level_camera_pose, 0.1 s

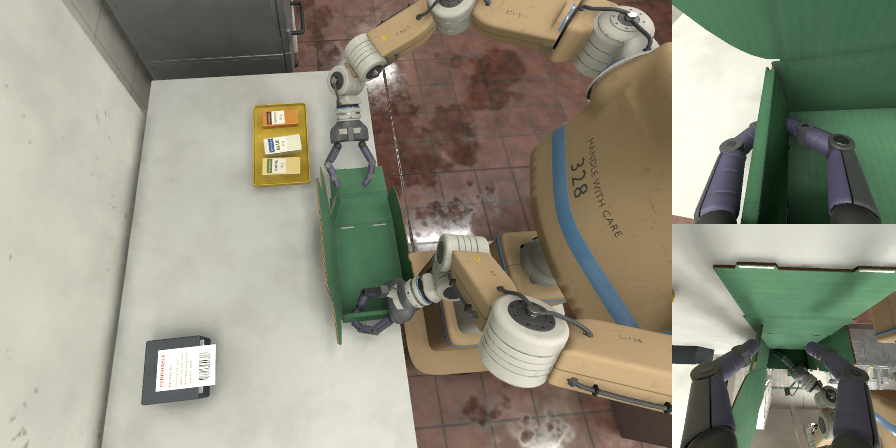R 45 816 447, 7 62 -78, 100 0 9, 54, tips 0 -37 146, 0 33 147. L 51 843 117, -75 63 -23, -17 15 97, 2, tips 0 9 142, 0 -10 145. Base. Camera 867, 1 93 38, 100 -1 0
R511704362507562422600500509054t500500500i500500500 L513711279425563477483515597002t500500500i500500500 B500500500

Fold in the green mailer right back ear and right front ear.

R504705360507562422600500509028t500508498i500486497 L513713280425563478483514597000t500480488i500539473
